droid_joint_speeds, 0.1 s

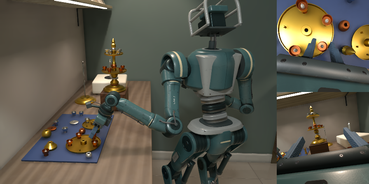R joints 2 24 -53 133 -16 -3 -148, 305 74 212, 46 80 38, 87 -50 1, 110. L joints -41 12 90 117 -133 89 4, 7 651 41, 20 45 -87, 92 -40 1, 38. Torso joints 402. Base. Camera -1004 775 577, 90 -32 -31, -33 -94 0

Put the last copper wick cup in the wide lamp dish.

[0.00, 0.00, 0.00, 0.00, 0.00, 0.00, 0.00, 0.00, -0.10, 0.18, 0.15, -0.05, 0.14, 0.10, 0.00, 0.65, 0.000, 0.000, 0.000, 0.00]
